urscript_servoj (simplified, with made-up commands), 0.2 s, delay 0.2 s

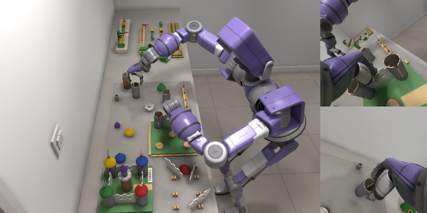R joints 143 64 -122 95 -116 63 -109, 585 -406 963, 0 0 -100, 84 -54 0, 56, tips 15 11 124, 24 82 126, 6 82 125, -10 40 66. L joints 101 19 -74 96 93 -64 -31, 442 -110 933, 1 -8 -100, 19 98 -8, 0, tips 16 -39 125, 25 -52 126, 6 -52 126, -10 -43 56. Torso joints 396. Base. Camera 715 859 1976, -15 -70 -69, -97 23 -2
right: servoj([2.4884, 1.1237, -2.1231, 1.6545, -2.0322, 1.1069, -1.8957])
right: rq_move(107)
right: set_thumb([0.015, 0.011, 0.124])
right: set_index([0.024, 0.082, 0.126])
right: set_middle([0.006, 0.082, 0.125])
right: set_ring([-0.010, 0.040, 0.066])
left: servoj([1.7554, 0.3328, -1.2845, 1.6748, 1.6159, -1.1234, -0.5408])
left: rq_move(255)
left: set_thumb([0.016, -0.039, 0.125])
left: set_index([0.025, -0.052, 0.126])
left: set_middle([0.006, -0.052, 0.126])
left: set_ring([-0.010, -0.043, 0.056])
set_torso([0.396])
set_base([0.000, 0.000, 0.0000])

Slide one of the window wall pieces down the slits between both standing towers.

right: servoj([2.4879, 1.1229, -2.1230, 1.6531, -2.0316, 1.1062, -1.8963])
right: rq_move(106)
right: set_ring([-0.010, 0.040, 0.065])
left: servoj([1.7235, 0.3317, -1.2986, 1.6624, 1.5901, -1.1016, -0.5586])
left: rq_move(254)
left: set_thumb([0.018, -0.057, 0.118])
left: set_index([0.022, -0.042, 0.122])
left: set_middle([0.006, -0.043, 0.122])
left: set_ring([-0.010, -0.043, 0.057])
set_base([0.000, 0.000, -0.0002])
